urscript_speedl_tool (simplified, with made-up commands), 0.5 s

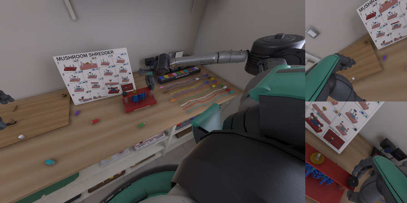R -4 409 508, 1 100 0, -43 1 90, 35, tips 15 22 124, 23 72 126, 6 72 125, -10 40 66, -22 39 59. L -436 250 182, 0 100 0, 60 0 -80, 96, tips 15 12 123, 21 -106 124, 4 -106 125, -13 -107 122, -28 -104 102. Base. Head -37 46. Camera 530, 1 74 68, 100 -2 0

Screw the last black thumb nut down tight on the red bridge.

right: speedl(in_tool([0.001, 0.002, 0.000, -0.01, 0.00, -0.04]), a=5)
right: rq_move(171)
right: set_thumb([0.001, 0.005, 0.000])
right: set_index([0.000, -0.006, 0.000])
right: set_middle([0.000, -0.006, 0.000])
right: set_ring([0.000, 0.000, 0.000])
right: set_little([0.000, 0.000, 0.000])
left: speedl(in_tool([0.000, 0.000, 0.000, 0.00, 0.00, 0.00]), a=5)
left: rq_move(0)
left: set_thumb([0.000, 0.000, 0.000])
left: set_index([0.000, 0.000, 0.000])
left: set_middle([0.000, 0.000, 0.000])
left: set_ring([0.000, 0.000, 0.000])
left: set_little([0.000, 0.000, 0.000])
set_base([0.000, 0.000, 0.000])
set_head([0.00, 0.00])
